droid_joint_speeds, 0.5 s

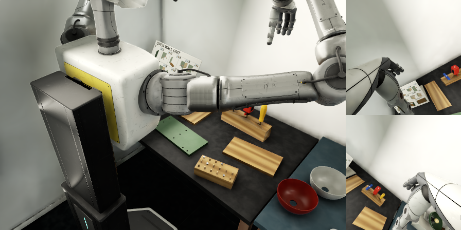R joints 73 79 -25 105 -97 101 -140, 540 -311 1376, 0 0 -100, 100 0 0, 104, tips 9 -10 133, 25 112 135, 7 113 135, -11 113 131. L joints 105 62 -59 114 86 -97 75, 602 132 1428, 0 0 -100, -100 0 0, 104, tips 9 10 133, 25 -112 135, 6 -113 135, -11 -113 131. Torso joints 822. Base. Camera -408 -614 1736, 62 50 -61, 63 -78 0

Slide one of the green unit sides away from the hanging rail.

[0.01, 0.00, 0.00, 0.00, 0.00, 0.01, 0.01, 0.00, 0.000, 0.000, 0.000, 0.000, 0.000, 0.000, 0.000, 0.000, 0.000, 0.000, 0.000, 0.000, 0.00, 0.01, 0.00, 0.00, 0.00, 0.00, 0.00, 0.00, 0.000, 0.000, 0.000, 0.000, 0.000, 0.000, 0.000, 0.000, 0.000, 0.000, 0.000, 0.000, 0.000, -0.004, -0.084, 0.325]
